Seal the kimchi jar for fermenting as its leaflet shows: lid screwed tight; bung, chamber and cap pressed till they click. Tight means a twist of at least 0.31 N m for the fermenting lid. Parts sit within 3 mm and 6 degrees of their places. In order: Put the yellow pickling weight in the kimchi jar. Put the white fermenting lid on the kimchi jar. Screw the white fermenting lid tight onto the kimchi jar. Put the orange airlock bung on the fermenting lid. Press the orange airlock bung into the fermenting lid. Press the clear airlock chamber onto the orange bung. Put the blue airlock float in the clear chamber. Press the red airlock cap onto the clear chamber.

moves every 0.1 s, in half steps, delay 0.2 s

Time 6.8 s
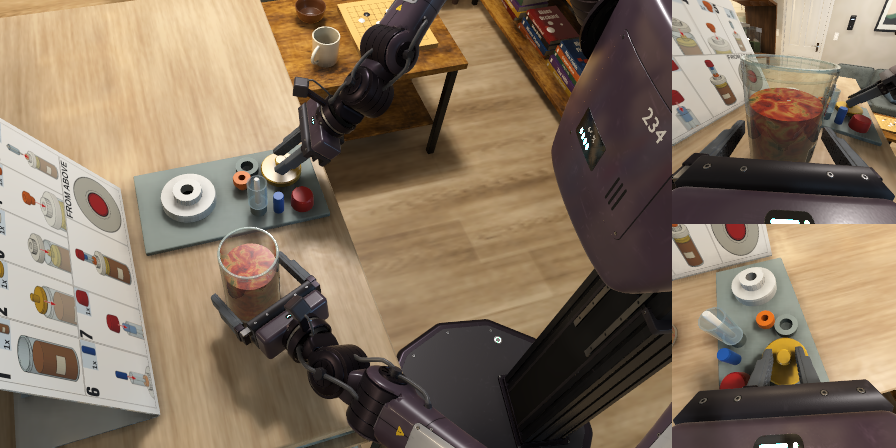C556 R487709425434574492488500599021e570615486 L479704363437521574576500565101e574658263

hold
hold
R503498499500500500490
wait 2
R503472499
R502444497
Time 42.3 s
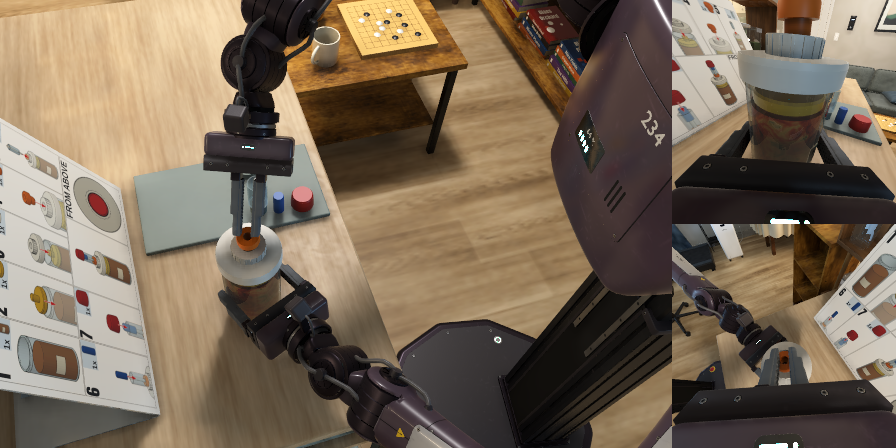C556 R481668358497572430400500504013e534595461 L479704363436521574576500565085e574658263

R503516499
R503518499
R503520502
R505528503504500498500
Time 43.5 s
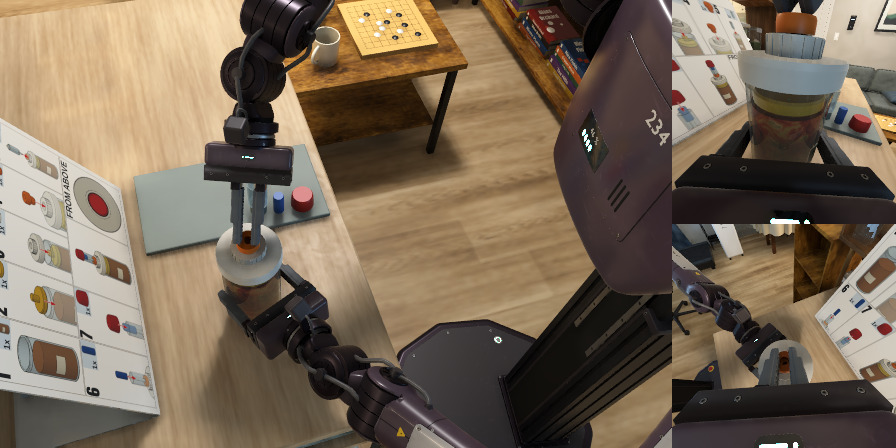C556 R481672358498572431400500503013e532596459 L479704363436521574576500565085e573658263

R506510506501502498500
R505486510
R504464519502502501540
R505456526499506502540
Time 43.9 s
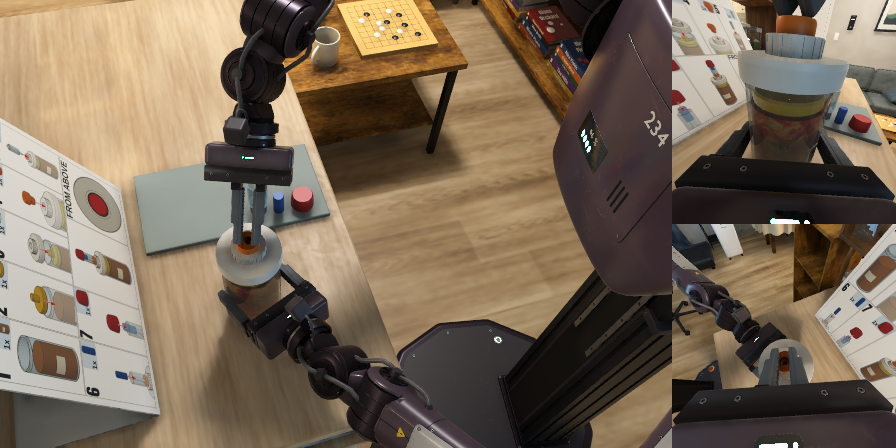C556 R481672358498572430400500504013e533596461 L479704363436521574576500565085e574658263

R506472536500514500540
R505498545500524500540
R503518552500532500539
R502528553500536500500e537510535
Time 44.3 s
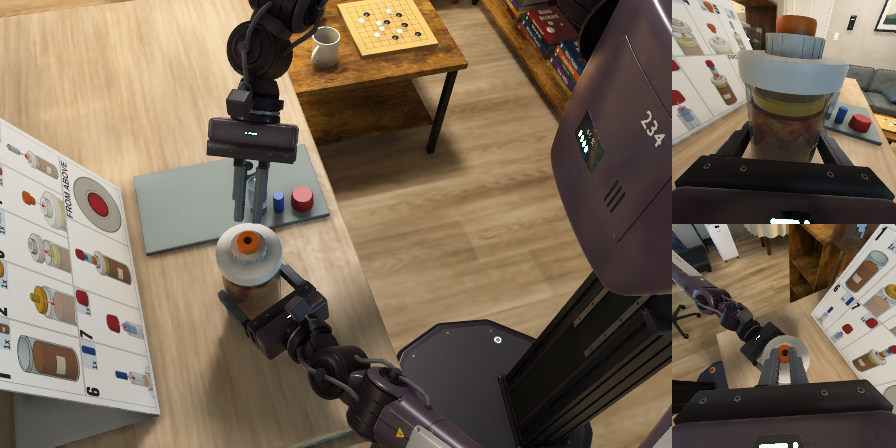C556 R482666365492572431401500512024e540596468 L479704363436521574576500565085e574658263

R502528553500536500500e538514533
R503528556500536500500e539518529
R505532557502536501500
R503530556502536501500
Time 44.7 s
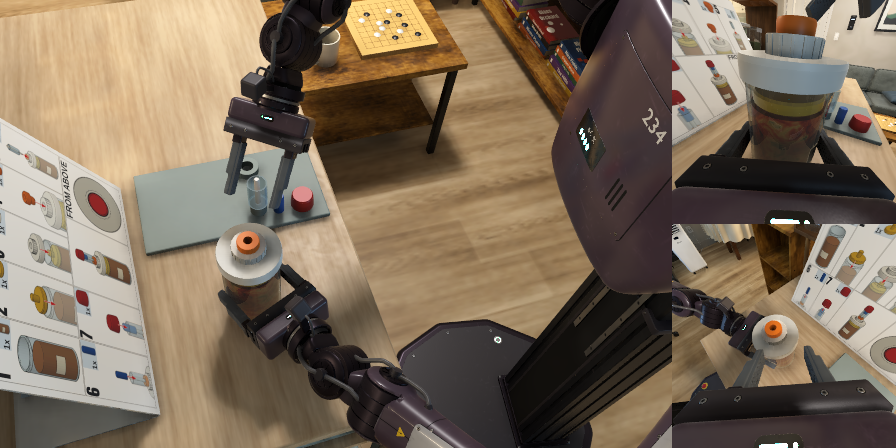C556 R482672377473572436408500539056e550599477 L479704363436521574576500565085e574658263

R503528556500536500500
R503528556500536500500
R503530556501536498500
R503528549500536500500
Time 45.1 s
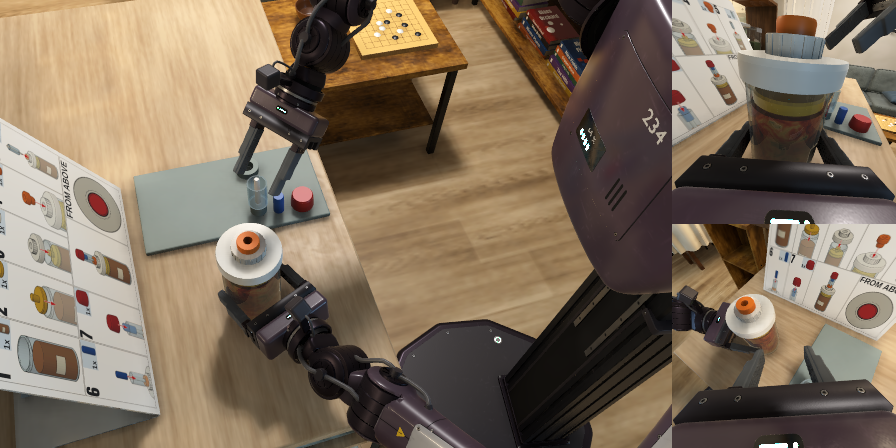C556 R482679390456572446422500563056e560603483 L479704363436521574576500565085e574658263

R503528544500532500500
R504530535500524500500
R504534528502514501500
R504542517
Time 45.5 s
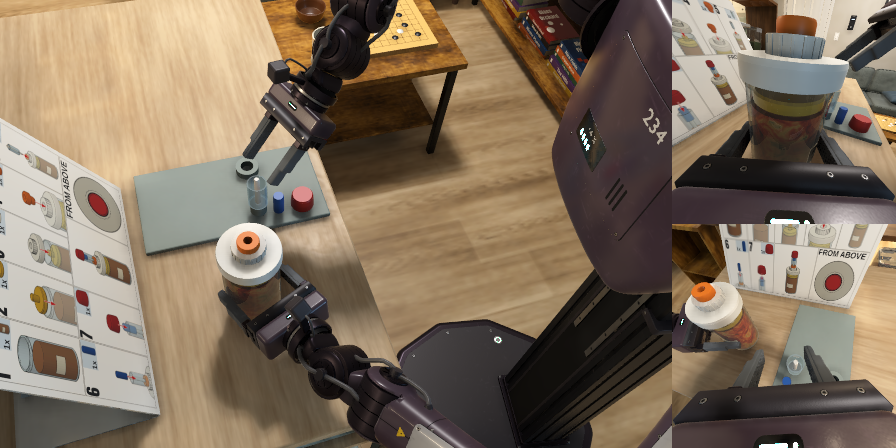C556 R482685401445572459441500580056e565605485 L479704363436521574576500565085e574658263

R504544505
R503526499
hold
hold
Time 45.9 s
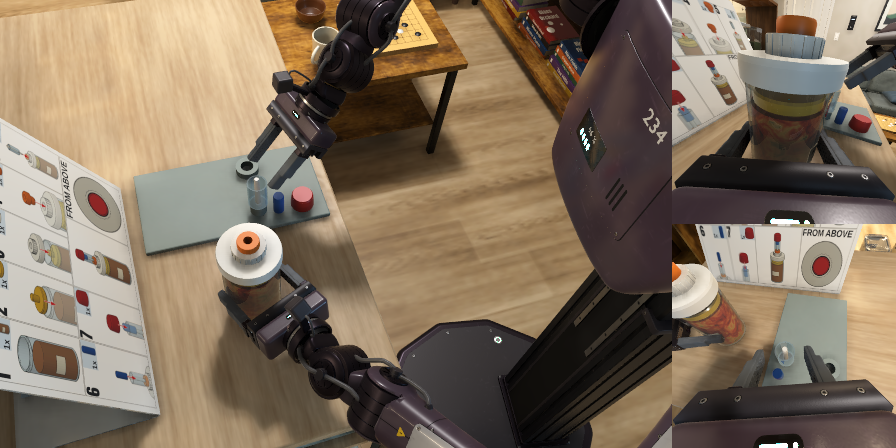C556 R482694405443573462444500583056e563607484 L479704363436521574576500565085e574658263

hold
hold
R493518493
R484538488e453504478
R482544487
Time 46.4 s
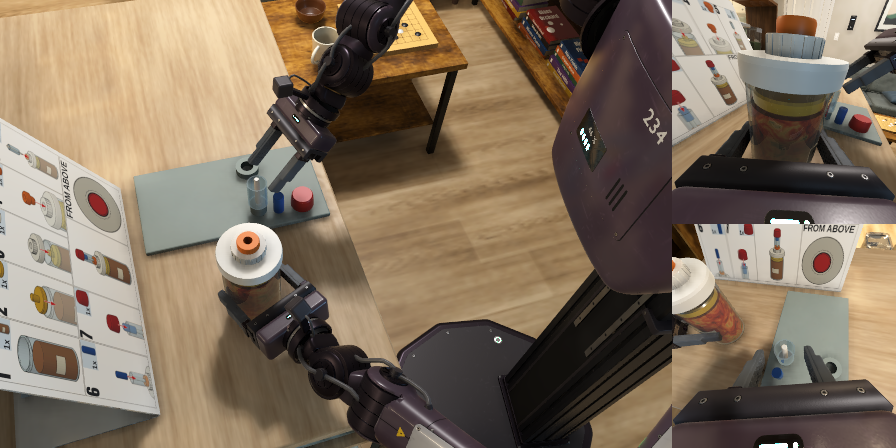C556 R482695404443572461444500583056e562607483 L479704363436521574576500565085e574658263

R484536488499500502460
R494524491498500499460
R498508496500500500460
R500500500
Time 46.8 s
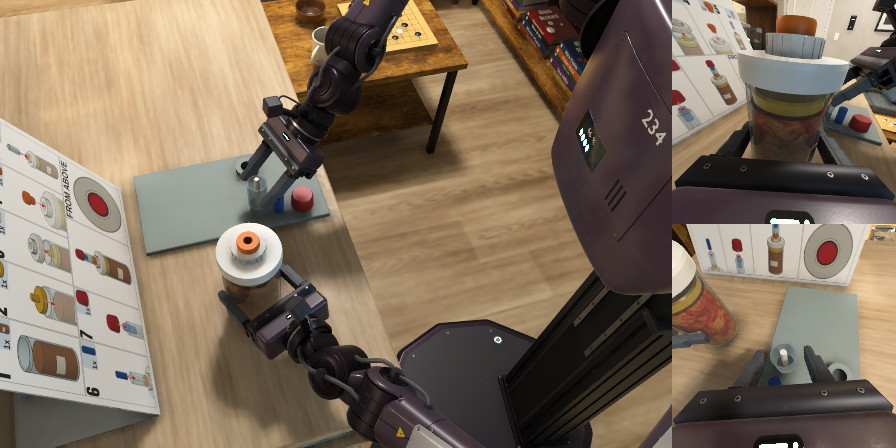C556 R478704402443572461444500583056e554609479 L479704363436521574576500565085e574658263

hold
R503498499500500500460
R503498499500500500467
hold
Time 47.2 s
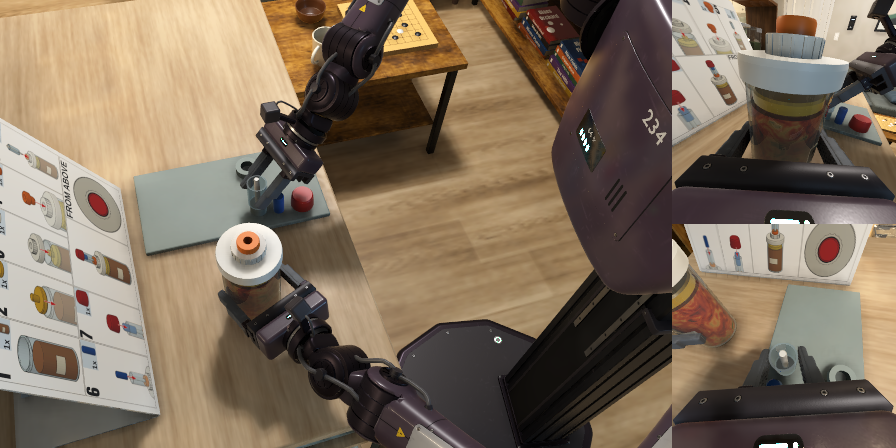C556 R478705402443572461444500583032e553609479 L479704363436521574576500565085e574658263

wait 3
R501476498
R501454498
R503446499
R504446498
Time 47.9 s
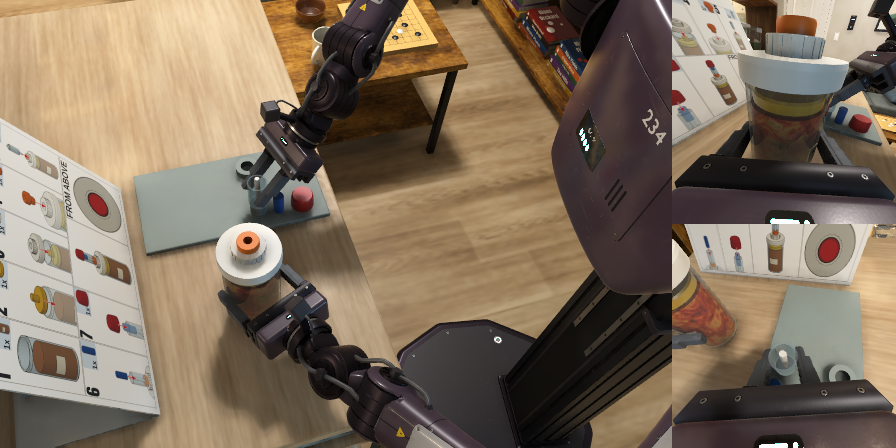C556 R478702401443572461444500583032e555608480 L479704363436521574576500565085e574658263

R506446490
R508444479
R514438459500498500500
R520432442500496500500
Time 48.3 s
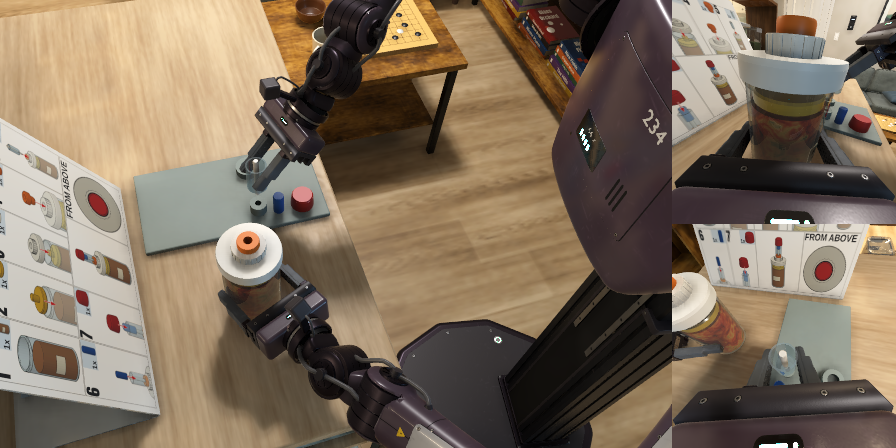C556 R478690400443572461444500583032e559605482 L479704363436521574576500565085e574658263

R525432430500496500500
R526432429500496500500e457472475
R525432426500496500500e452464468
R525432426500496500500
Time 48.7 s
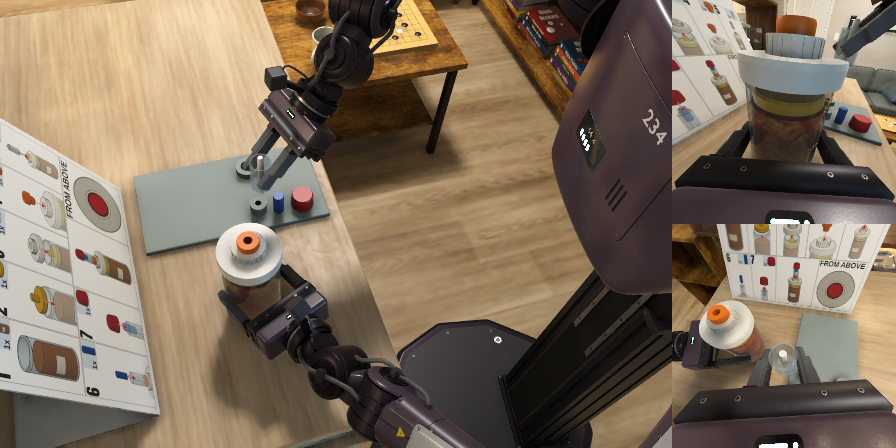C556 R483675387444572459442500581032e553600479 L479704363436521574576500565085e574658263

R526436429500496500500
R523444437500496500500
R518470457500496500500
R510496476
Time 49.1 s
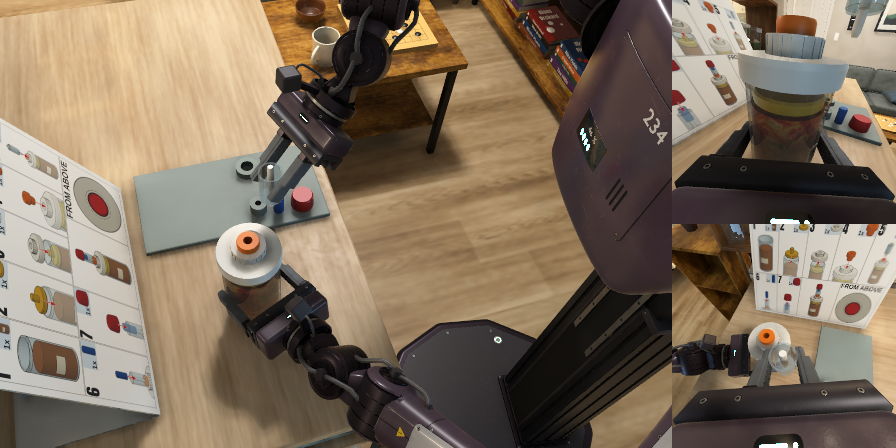C556 R487661371445572458439500579032e543593471 L479704363436521574576500565085e574658263

R506504490
hold
hold
hold
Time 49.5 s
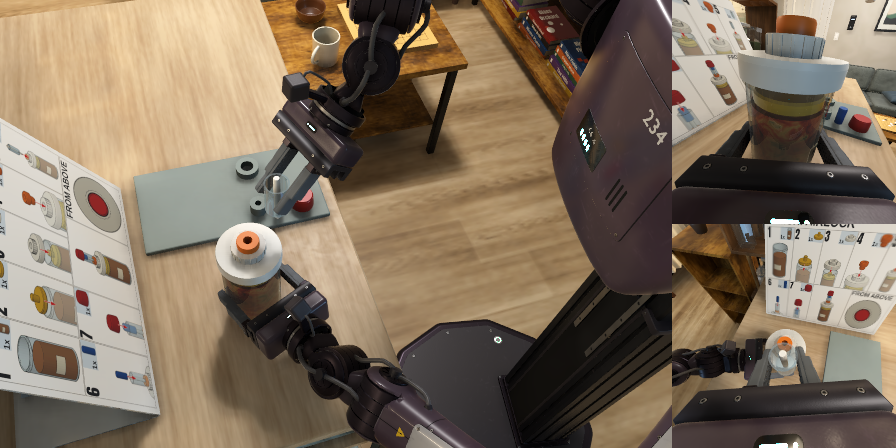C556 R489659366446572457438500579032e541593468 L479704363436521574576500565085e574658263

R483500485
R466502472
R459504467
R462508470e469496462
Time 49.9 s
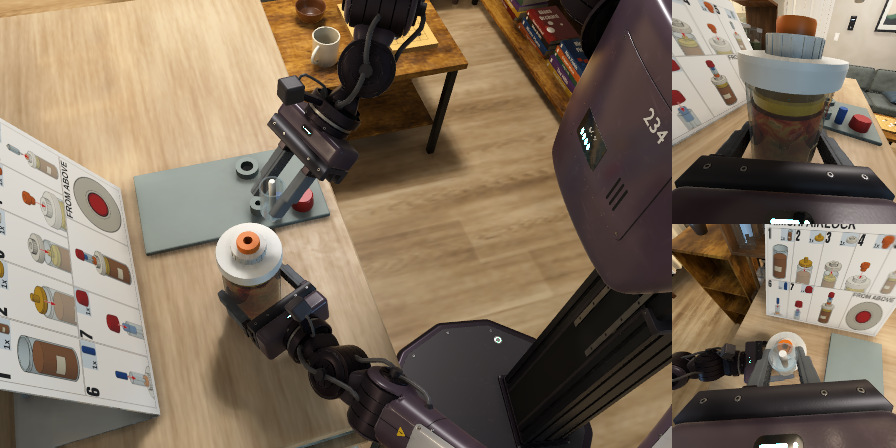C556 R485660363446572457438500579032e537592465 L479704363436521574576500565085e574658263

R478508479
R493508493
R502512501
R503514502
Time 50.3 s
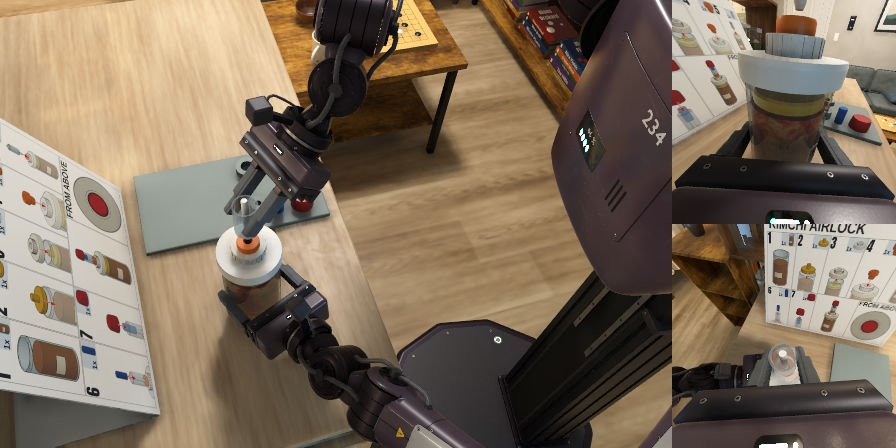C556 R479662358446572457438500579032e533592460 L479704363436520574576500565085e574658263

R502520501
R503524499
R503524499501500498500
R504522500502500497500
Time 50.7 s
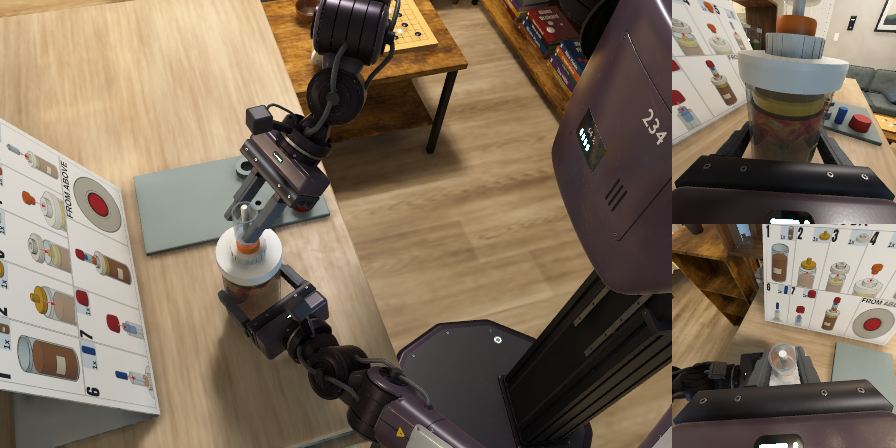C556 R479667359446572457438500579032e533595460 L479704363436521574576500565085e574658263

R506524501503500495500
R506534501504500493500
R506542501505500492500
R506546501505498492500
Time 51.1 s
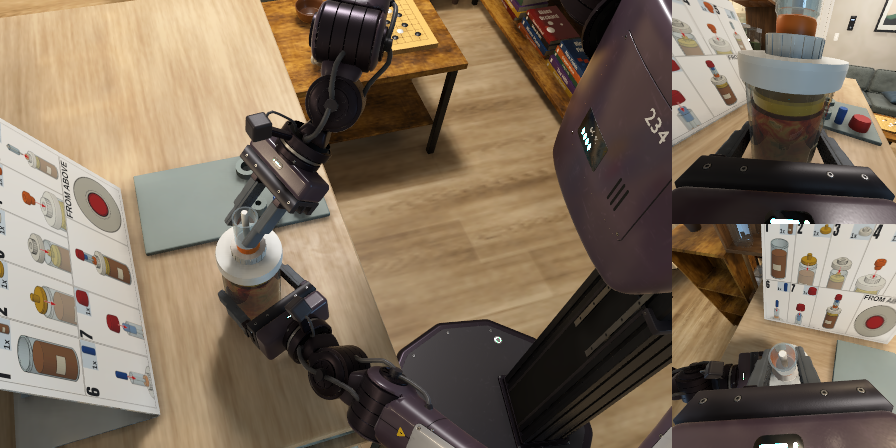C556 R479668358446573458439500579032e532595459 L479704363436520574576500565085e574658263

R506548501505498492500
hold
hold
R505530503503500495500
